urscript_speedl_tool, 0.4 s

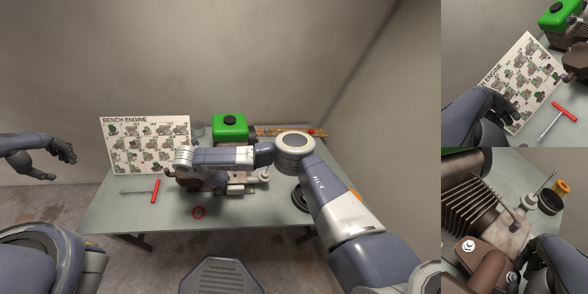R -19 568 315, -11 99 5, 99 11 12, 7, tips 17 31 106, 18 63 108, 7 43 73, -9 40 63, -21 39 57. L -412 313 218, 1 100 0, -25 0 -97, 35, tips 15 -22 124, 21 -72 126, 4 -72 125, -13 -73 121, -28 -74 110. Base. Head 5 47. Camera 675, 0 73 68, 100 0 0

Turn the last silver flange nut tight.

speedl(in_tool([0.001, 0.005, 0.000, -0.10, -0.10, -1.79]), a=5) # right
rq_move(246) # right
set_thumb([0.002, 0.008, 0.000]) # right
set_index([0.001, -0.010, 0.000]) # right
set_middle([0.000, 0.000, 0.000]) # right
set_ring([0.001, -0.001, 0.004]) # right
set_little([0.000, -0.001, 0.005]) # right
speedl(in_tool([0.000, 0.000, 0.000, 0.00, 0.00, 0.00]), a=5) # left
rq_move(161) # left
set_thumb([0.000, 0.000, 0.000]) # left
set_index([0.000, 0.000, 0.000]) # left
set_middle([0.000, 0.000, 0.000]) # left
set_ring([0.000, 0.000, 0.000]) # left
set_little([0.000, 0.000, 0.000]) # left
set_base([0.000, 0.000, 0.000])
set_head([0.00, 0.00])
